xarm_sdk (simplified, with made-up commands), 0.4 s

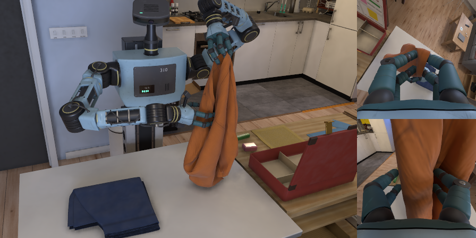R 427 109 1120, -14 97 -21, 99 14 0, 67, tips 19 -42 131, 19 41 131, -19 41 131, -19 -41 131. L 440 150 1336, 64 0 -77, 44 -82 37, 0, tips 18 9 129, 19 -4 127, -19 -6 128, -19 6 128. Base. Camera 1398 -405 1677, -82 34 -47, 36 93 4
right.set_servo_cartesian([427.2, 109.0, 1119.7, -178.9, -77.8, 96.9])
right.set_gripper_position(510)
right.move_thumb(18.5, -42.0, 131.0)
right.move_index(18.6, 41.2, 131.2)
right.move_middle(-18.6, 41.5, 131.1)
right.move_ring(-18.6, -41.0, 131.1)
left.set_servo_cartesian([440.4, 149.8, 1336.3, 154.5, -31.9, 42.3])
left.set_gripper_position(0)
left.move_thumb(18.5, 8.6, 128.5)
left.move_index(18.6, -3.8, 127.3)
left.move_middle(-18.6, -5.5, 128.2)
left.move_ring(-18.6, 6.3, 128.1)
base.move(0.0, 0.0, 0.0)

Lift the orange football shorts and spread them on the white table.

right.set_servo_cartesian([427.2, 107.7, 1120.1, -178.8, -77.8, 96.8])
right.set_gripper_position(512)
right.move_thumb(18.5, -42.2, 131.0)
right.move_index(18.6, 41.6, 131.2)
right.move_middle(-18.6, 42.1, 131.1)
right.move_ring(-18.6, -41.4, 131.1)
left.set_servo_cartesian([440.2, 150.1, 1336.9, 154.4, -32.0, 42.3])
left.move_thumb(18.4, -14.1, 114.8)
left.move_index(18.6, 27.1, 103.1)
left.move_middle(-18.6, 26.7, 102.9)
left.move_ring(-18.6, -25.7, 103.6)
base.move(0.1, 0.0, 0.0)
